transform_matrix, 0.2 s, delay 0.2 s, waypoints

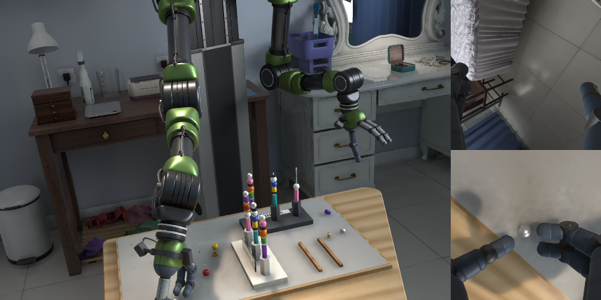R 603 -609 21, 0 0 -100, -54 84 0, 23, tips 0 -21 130, 12 19 131, -12 19 131. L 438 223 68, 66 0 -76, -75 6 -65, 126, tips 0 75 145, 12 -74 147, -12 -74 147. Base. Camera 1346 -957 670, -77 52 -37, 59 81 -9
right matrix: -0.840 -0.543 0.001 0.603 -0.543 0.840 0.000 -0.609 -0.001 0.000 -1.000 0.021; gripper: 0.023; thumb: 0.000 -0.021 0.130; index: 0.012 0.019 0.131; middle: -0.012 0.019 0.131
left matrix: -0.045 -0.754 0.655 0.438 -0.998 0.056 -0.003 0.223 -0.034 -0.654 -0.756 0.068; gripper: 0.126; thumb: 0.000 0.075 0.145; index: 0.012 -0.074 0.147; middle: -0.012 -0.074 0.147
base: 0.000 0.000 0.000

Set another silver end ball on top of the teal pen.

right matrix: -0.840 -0.542 0.000 0.603 -0.542 0.840 0.005 -0.610 -0.003 0.004 -1.000 0.013; index: 0.012 0.020 0.131; middle: -0.012 0.019 0.130
left matrix: -0.045 -0.755 0.655 0.438 -0.999 0.053 -0.007 0.223 -0.029 -0.654 -0.756 0.068
base: 0.000 0.000 0.001
